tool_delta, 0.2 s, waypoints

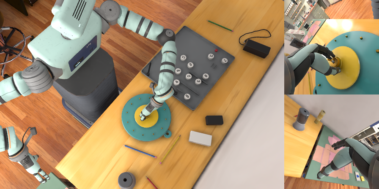R -387 936 84, 1 100 0, 54 -1 -84, 81, tips 13 -10 103, 18 89 104, 3 90 105. L 32 1141 368, 1 100 1, 72 -1 69, 34, tips 13 -16 105, 20 -62 106, 5 -62 105. Base. Camera 1198, 1 92 39, 100 -1 0

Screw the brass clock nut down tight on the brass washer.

R500500500 L500499500501501450501t500501500i500500500m500500500 B500500500
